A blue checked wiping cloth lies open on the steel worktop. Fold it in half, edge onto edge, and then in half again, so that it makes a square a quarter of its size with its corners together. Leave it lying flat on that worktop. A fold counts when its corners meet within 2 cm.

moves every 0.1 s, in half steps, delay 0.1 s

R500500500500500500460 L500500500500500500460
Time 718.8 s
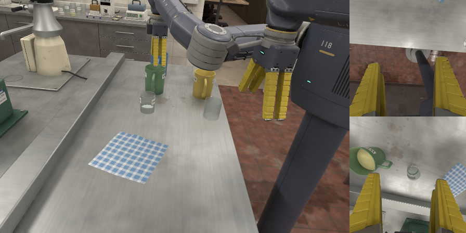C532 R490582486500600500514500401110e526543411 L556566378500600500485500599110e603504305

R475478490504504505460 L500500500500496500460
R438444475513510512460 L498500501500488500460
R411420464523516517500 L492500501500476500500
R403416460531522517460 L488500502500460500460
R404418457542526517461 L485502505500444500460
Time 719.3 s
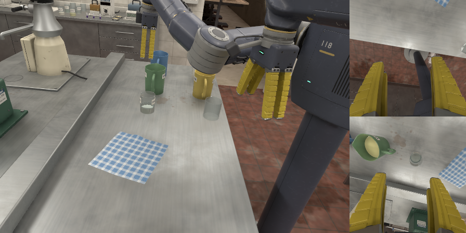C532 R477569481492599512505513401085e527545410 L555566378500600500473500596091e603505306

R409420454553528517500 L481502507500432500468
R414422450562526520500 L475502509500424500500
R417426446571526521500 L470500511500420500500
R425432444581526524500e483562536 L465502510500420500500
R433436441588524526500e482552538 L462504511500420500500
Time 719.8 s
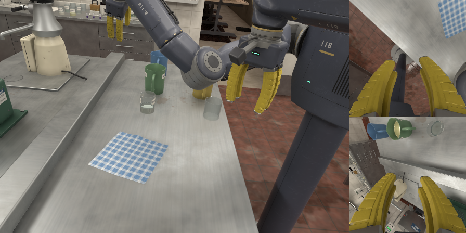C532 R454548468487576564477560424053e525559414 L549566380500600500420500560054e599507309

R443438442595520530500 L458506513500420500500
R454442442602520532500 L453506517501420502500e469524526
R466446440606518535500 L449510518501420502500e466526529
R476448438607514539500 L445514517500420500500e463526532
R491452439606512543500 L441514519500420500500e464526536
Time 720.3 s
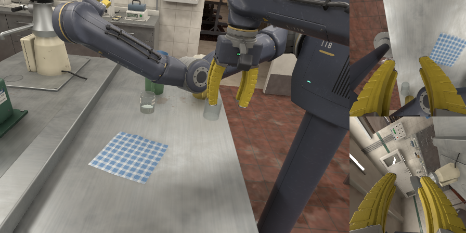C532 R442533452493495600447584501053e519569425 L537568384501600500400501491054e591512315

R504456439607510545500 L439518519498420501500
R517456439608508547500 L441522519499420503500
R527458439607508549500 L443526520499420503500
R535464437606512547500 L445530519501420502500
R541470435606520543500 L445534519501420502500
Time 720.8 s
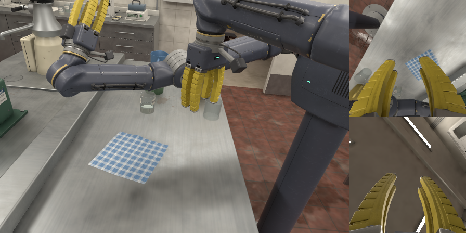C532 R446522435521418554425522562053e512571440 L521574389501600500432500427054e581519325

R537492432606532541500 L447538517501422502500e469546539
R530518430604542542500 L451540517498422501500e471548538
R519538428597548546500 L454544514498420501500
R511552430591552553500 L456548513499420503500
R505560435586552563500 L460552512501420502500
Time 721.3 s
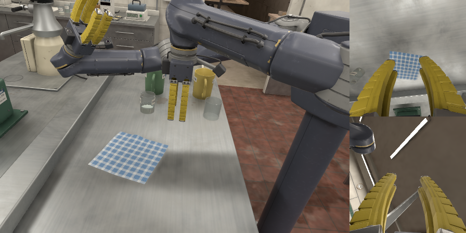C532 R453524417555425463455437563053e504567462 L508584393501600500498500400054e573530336

R502572444580548576500 L462554513501420502500
R498580452573538587500 L466556512498420501500
R495586462567526595500 L469558509498420501500
R494592472559512602500 L473558507501420502500e491560529
R496596482554496604500 L477558508501420502500e494562525
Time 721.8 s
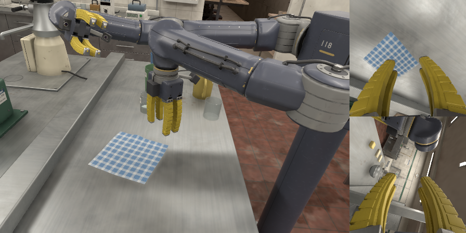C532 R454544404558510419534407512053e500553480 L499599396501600500565500424054e569543345

R499600490551480601500 L481556507498420501500e494556525
R500600500547464598500 L483554506498420501500
R503602508542448594500 L487550505499420503500
R506602511538434584500 L489548504501422502500e501532515
R507604514535422575500 L490544501501420502500e500528513
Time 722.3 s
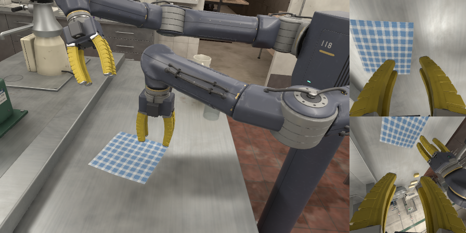C532 R454571403533581452594466508053e500542484 L494613398500600500599500488054e567557352

R509606518532412565500 L492542503500420500500e500520513
R512606521528404554500 L494540502500420500500e500522511
R514606523524400544500 L496534501500420500500e501514508
R516606520520406533500 L496530501500422500500
R516604520518416521500 L496526501498428501500
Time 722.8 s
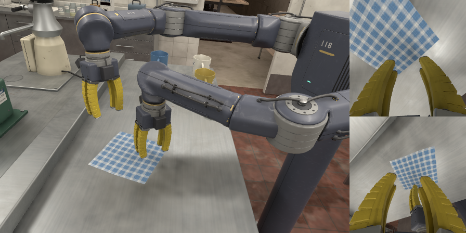C532 R457599408506599492564502577053e500542485 L493624398500600500582499557054e567563355

R512602515513442512500 L498524501498436501500
R506596504504472505500 L499520498500446500500
R502584499 L500516500500456500500
R500568500 L499512503500464500500
R500550500 L499510503500474500500
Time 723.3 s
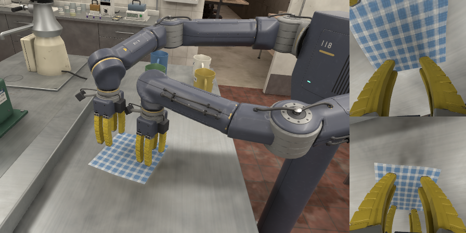C532 R458624410500600500533500594053e500553485 L492629398500600500544500590054e568568357

R498534501 L500506500501484502500
R500520500 L500502500501492502500
hold
R500500500
hold
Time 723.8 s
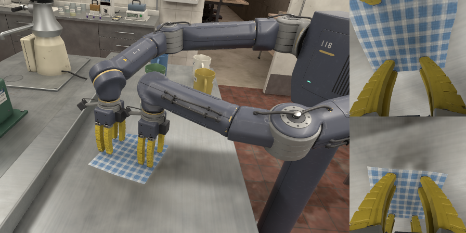C532 R458630410500600500534500594053e500558485 L492630398500600500534500594054e568570357

hold
R498502501 L500504500
R498506501 L500508500499500498500
R498510501 L501512502
R500512500 L499512503
R500512500 L500512500
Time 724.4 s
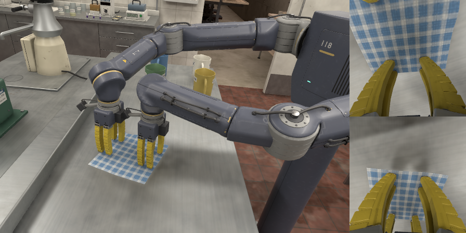C532 R458631411500600500534500594053e500558484 L492632398501600500534500594054e568571358

R500512500 L500512500
R500512500 L500512500
R500500500 L500500500
hold
hold
